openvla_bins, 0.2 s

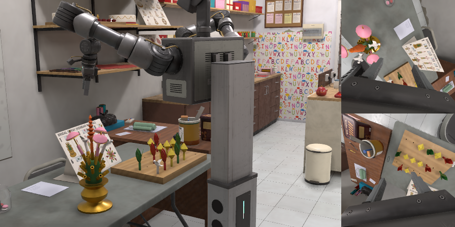R 53 -186 2384, -7 87 49, 7 50 -87, 68. L -401 -112 1894, -18 92 34, -27 -38 88, 78. Base. Camera 769, -2 -98 -19

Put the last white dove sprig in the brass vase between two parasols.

128 128 128 128 128 128 158 128 128 128 128 128 128 181 128 128 103
